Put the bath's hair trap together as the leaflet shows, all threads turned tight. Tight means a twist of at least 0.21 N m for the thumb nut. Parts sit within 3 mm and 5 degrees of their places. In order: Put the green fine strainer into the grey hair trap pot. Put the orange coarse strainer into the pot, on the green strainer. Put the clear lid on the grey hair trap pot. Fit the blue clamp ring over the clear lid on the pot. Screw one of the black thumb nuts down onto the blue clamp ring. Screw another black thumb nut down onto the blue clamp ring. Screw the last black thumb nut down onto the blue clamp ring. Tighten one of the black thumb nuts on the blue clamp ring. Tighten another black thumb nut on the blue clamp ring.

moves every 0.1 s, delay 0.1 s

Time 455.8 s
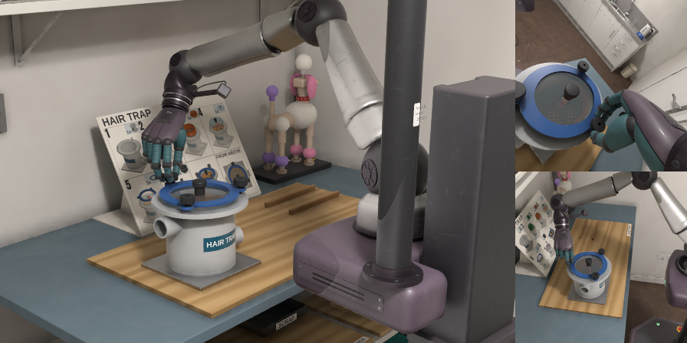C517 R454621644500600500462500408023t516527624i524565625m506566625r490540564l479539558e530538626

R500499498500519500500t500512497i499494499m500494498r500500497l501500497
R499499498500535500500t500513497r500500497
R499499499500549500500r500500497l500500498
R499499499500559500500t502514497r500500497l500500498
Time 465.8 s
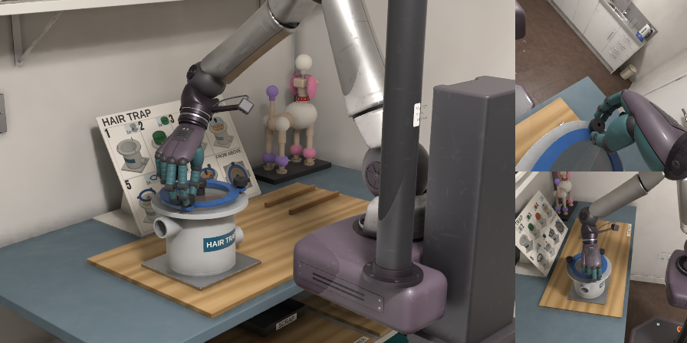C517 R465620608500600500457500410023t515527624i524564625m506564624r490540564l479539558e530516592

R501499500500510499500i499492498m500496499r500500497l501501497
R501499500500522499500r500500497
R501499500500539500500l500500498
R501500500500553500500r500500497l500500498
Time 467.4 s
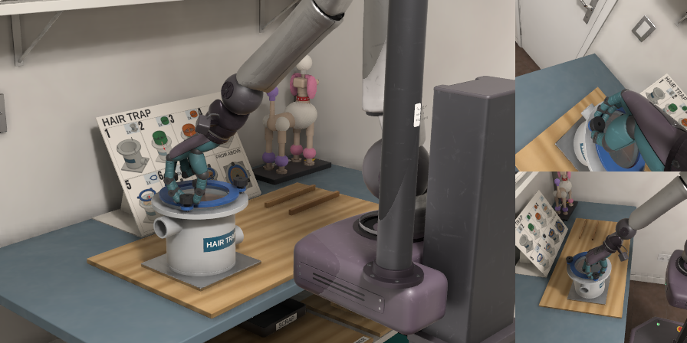C517 R466621609501600499412501547022t514528624i524564625m506564624r490542556l478542551e545507565

R501500500500521500500e487503471
R501500500500521500500m500497499
R501499500500521500500e486505471
R500499500501520500500
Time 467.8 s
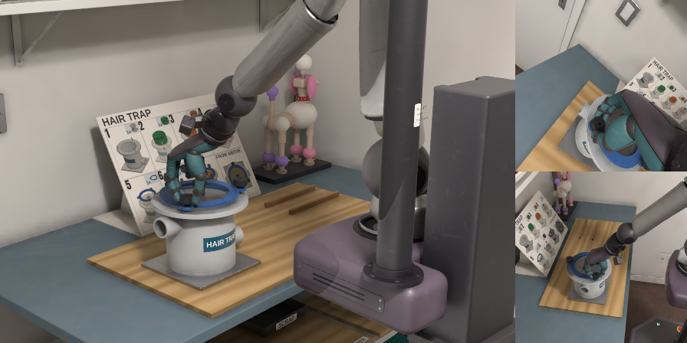C517 R466621609501600499425501566021t514528624i524565625m506564624r490543556l478542551e540508556

R500499500501515500500
hold
hold
hold
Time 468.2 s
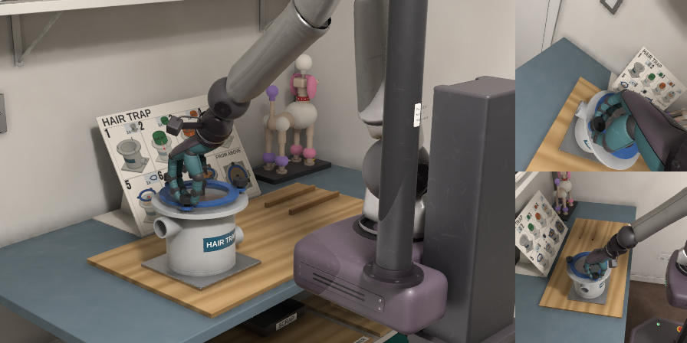C517 R466621609501600500434501575021t514528624i524564625m506564624r490543556l478542551e538509550

hold
hold
R501500501500509501500t506517495i498489497m500495498e494504489
R501499501500519501500t507528490i497484495m500490496
R501499500500529500500t507533486i497481493m500488494
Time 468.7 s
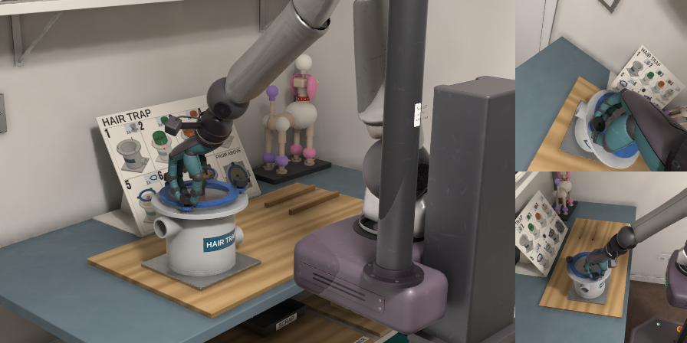C517 R466621609500600500440501580021t514528624i524564625m506563624r490543556l478542551e536510547

R501499500500536500500t507535486i497480493m499487495
R501499500500540500500
R501499500500542500500
R501499501500543500500t508534485
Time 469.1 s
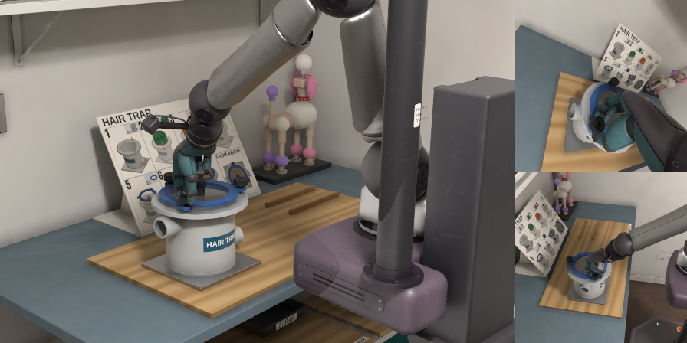C517 R466621609500600499476501597019t513529624i524564625m505562624r490543556l478542551e527518533

R501500501500543500500
R501500501500543500500t510533486i497482493m501488494
R502499501500543499500
R502499500500543499500t512532487
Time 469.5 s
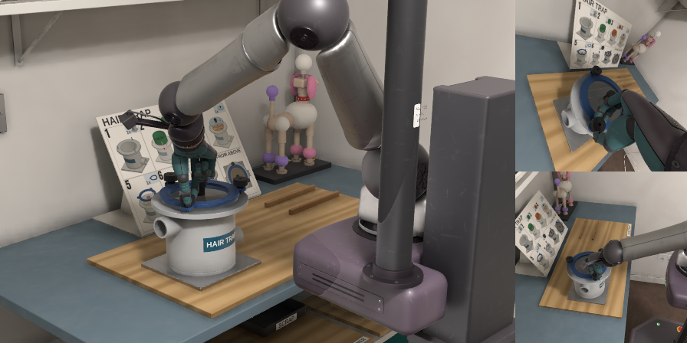C517 R466621609500600500522500598019t511529624i524563625m506563624r490543556l478542551e516528523

R502500500500543499500t512531488i497484494m499488495
R502500500500543500500t513530488
R502500500500543500500t514529489m499488495
R502499500499543500500
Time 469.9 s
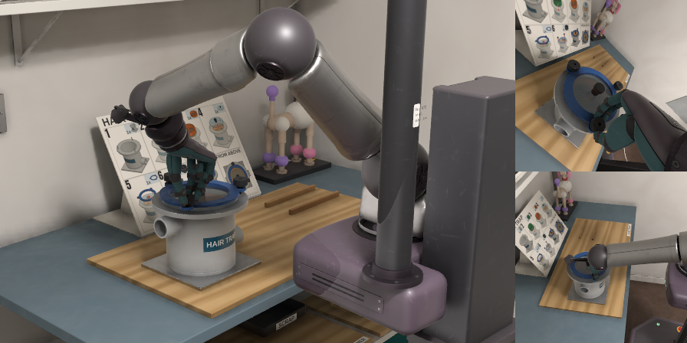C517 R466621609500600501563500578019t510529624i524562625m506563625r490543556l478542551e505537523

R502499500499541500500t515528489i497485494m499489495
R502500500499530500500
R502500500499518500500t518528490i496486495
R502499500t519528489i496486495
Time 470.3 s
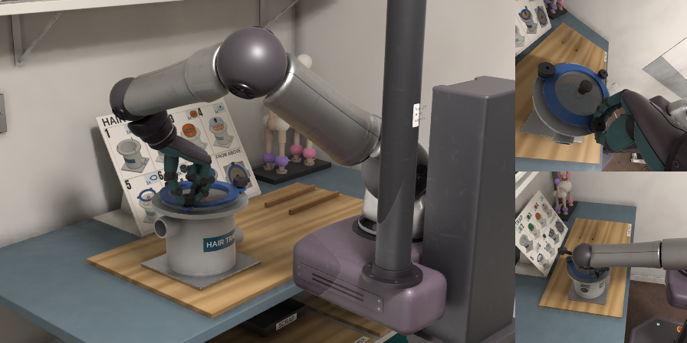C517 R466621609500600500586500551018t508529623i525562625m506564625r490543556l478542551e497543526

Rt520529489m500487495
Rt521529488i497485494
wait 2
Rt514522493i497488496m499491496
Rt506508499i498496499m500497499
Rt500499500i500501500m500501500
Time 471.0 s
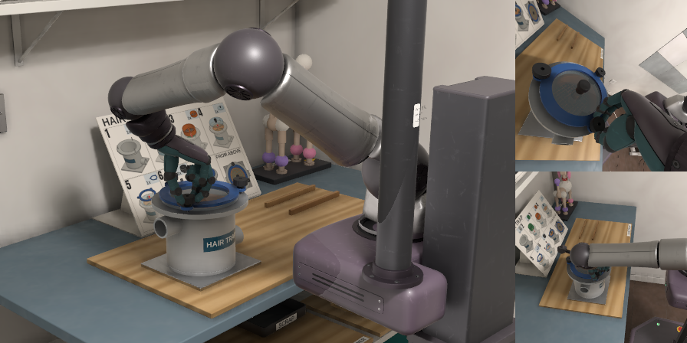C517 R466621608500600500587500549019t508529624i525562625m506564625r490543556l478542551e497543527

Rt500497500i500503500m500503500
Rt501495500i500505500m500505500
Rt505491500i500511500m500510500r500498503l501498502
Rt507492500i499509500m500506500r500499503l501497503
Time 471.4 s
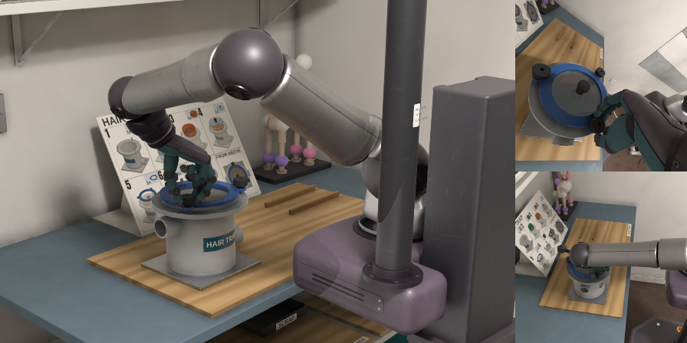C517 R466621609500600500588500548031t509523624i525568625m506570625r490543557l478541552e496543527

Rt506496500i499505500r500498506l500498505
Rt503500500
Rl500500502
Ri499500500r500500502l501500502
